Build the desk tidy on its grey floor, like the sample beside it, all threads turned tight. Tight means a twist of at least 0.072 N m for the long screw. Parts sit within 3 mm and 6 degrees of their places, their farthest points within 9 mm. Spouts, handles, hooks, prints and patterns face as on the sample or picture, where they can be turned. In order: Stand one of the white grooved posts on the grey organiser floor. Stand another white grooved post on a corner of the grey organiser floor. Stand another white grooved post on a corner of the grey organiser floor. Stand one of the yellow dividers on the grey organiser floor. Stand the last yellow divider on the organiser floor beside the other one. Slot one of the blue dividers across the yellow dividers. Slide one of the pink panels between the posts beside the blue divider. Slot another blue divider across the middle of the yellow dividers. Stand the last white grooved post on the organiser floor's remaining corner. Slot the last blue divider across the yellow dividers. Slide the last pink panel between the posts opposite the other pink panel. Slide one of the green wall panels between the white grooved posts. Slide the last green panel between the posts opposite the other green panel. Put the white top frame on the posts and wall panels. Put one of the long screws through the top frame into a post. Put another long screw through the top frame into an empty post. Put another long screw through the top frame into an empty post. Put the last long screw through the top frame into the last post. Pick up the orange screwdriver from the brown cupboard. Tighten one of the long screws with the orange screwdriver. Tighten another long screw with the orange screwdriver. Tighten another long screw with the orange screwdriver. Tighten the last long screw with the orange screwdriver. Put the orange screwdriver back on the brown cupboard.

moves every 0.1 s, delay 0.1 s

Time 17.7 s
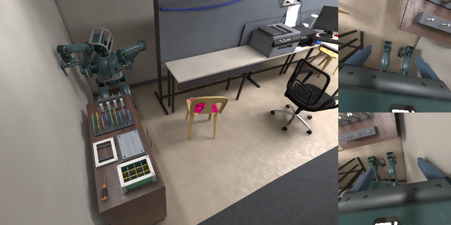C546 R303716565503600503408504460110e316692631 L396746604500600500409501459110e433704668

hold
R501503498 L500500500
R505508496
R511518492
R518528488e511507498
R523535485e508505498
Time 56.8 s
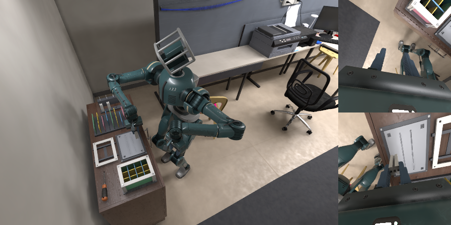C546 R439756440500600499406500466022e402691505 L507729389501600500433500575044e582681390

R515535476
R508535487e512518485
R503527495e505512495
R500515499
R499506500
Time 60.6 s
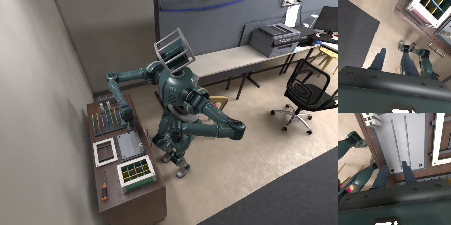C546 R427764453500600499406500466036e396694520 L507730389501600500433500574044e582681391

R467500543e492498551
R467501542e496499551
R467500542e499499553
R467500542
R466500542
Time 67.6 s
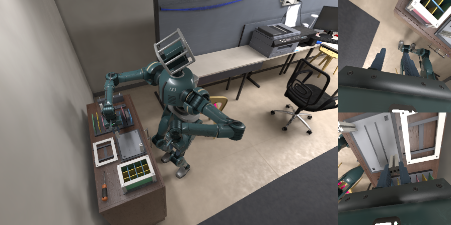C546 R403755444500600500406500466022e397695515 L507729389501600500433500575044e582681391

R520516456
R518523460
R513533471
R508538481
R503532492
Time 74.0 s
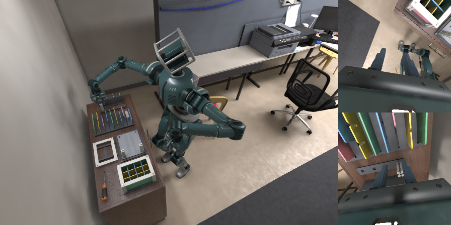C546 R353765528499600500406499466036e403699582 L507729389501600500433500575044e582681391

R488511519
R495512507
hold
R500502500
hold
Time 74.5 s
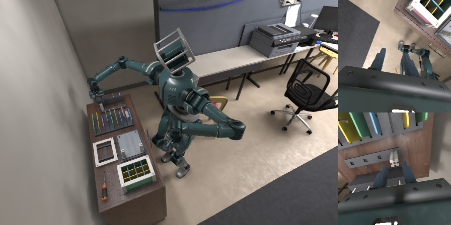C546 R347769538499600500406499466036e404700584 L507729389501600500433500574044e582681391

hold
hold
hold
R501500499
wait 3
R500504500
R500509500
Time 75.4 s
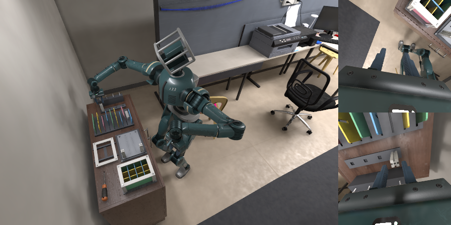C546 R347769538499600500406499466036e404700584 L507729389501600500433500575044e582681391

R499516500
R499519500e497500496
R500517500
R500511500500500500500
hold
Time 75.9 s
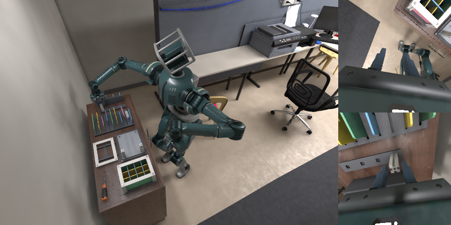C546 R347777538498600500406499466036e403701582 L507730389501600500433500574044e582681391

hold
hold
R500500500500500500464
hold
hold
hold
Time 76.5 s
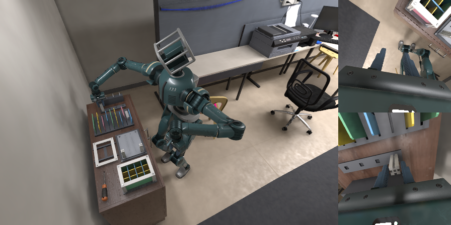C546 R347778538499600501406499466026e403701582 L507729389501600500433500575044e582681391

hold
hold
R500496500
R500490500
R500478499
R502465497
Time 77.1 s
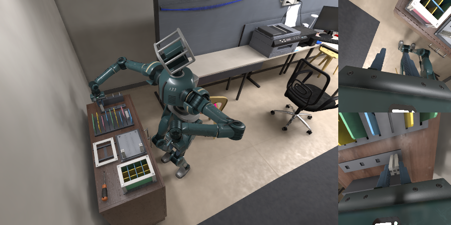C546 R347777538499600500406499466022e403700583 L507729389501600500433500575044e582681391

R508459490
R516461479
R522470469
R526479462
R529489459
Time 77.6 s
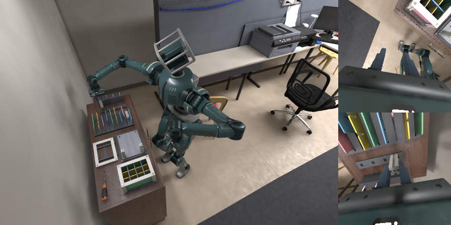C546 R353758529499600500406499466022e403697583 L507729389501600500433500574044e582681391

R530495458
R531499458e491497479
R531499457e490496476
R530500457e489497472
R530500458
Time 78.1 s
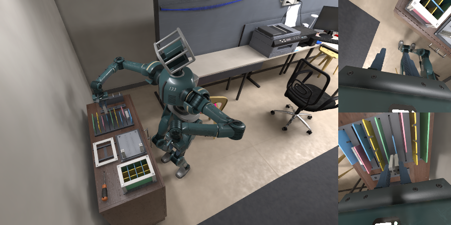C546 R368755506499600500406499466022e398696573 L507729389501600500433500575044e582681390

R530500458
R531500457
R530502458
R530505458e495500461
R529511459e496502460
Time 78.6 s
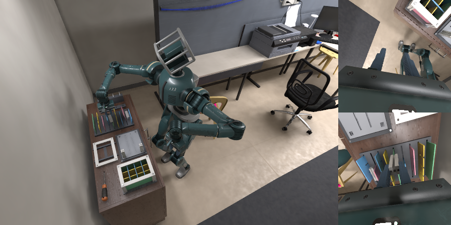C546 R384755482500600500406500466022e393696555 L507729389501600500433500574044e582681391

R527518461e499505461
R522527468
R515536478
R508535489
R503526496
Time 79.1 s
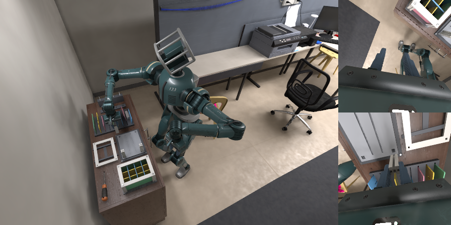C546 R396767463500600500406500466022e392701536 L507730389501600500433500575044e582681391

R501515499
hold
hold
hold
hold
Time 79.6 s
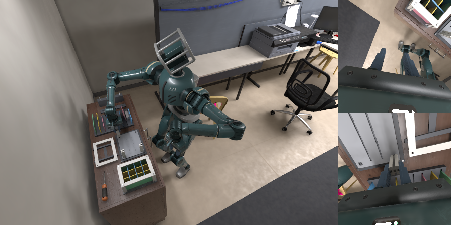C546 R397775462500600500406499466022e393705534 L507729389501600500433500575044e582681391

hold
R499499501
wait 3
R500501499
R501503499
R501504500
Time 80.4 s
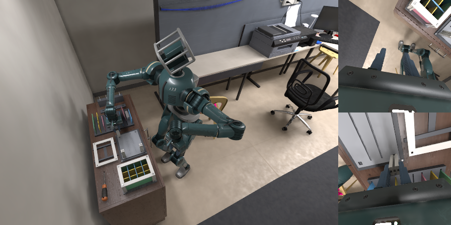C546 R397775462500600500406499466022e393704535 L507729389501600500433500575044e582681391

R500504500
R500504500
R500505500
R500505500
R500504500
